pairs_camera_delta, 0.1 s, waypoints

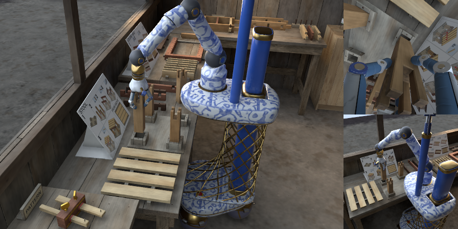R -159 -53 1677, -2 80 60, -99 -12 12, 45, tips 0 -27 144, 29 14 146, -29 14 146. Base. Camera 1816, 3 -85 -53

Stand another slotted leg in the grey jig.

position x=+0 y=+17 z=+3 rotation rx=-0.3 ry=+0.1 rz=+0.2 grip=-14 thumb thumb_x=+0 thumb_y=+9 thumb_z=-3 index index_x=-23 index_y=-6 index_z=-9 middle middle_x=+24 middle_y=-7 middle_z=-9 | base forward=+0 left=+0 turn_left=+0.0
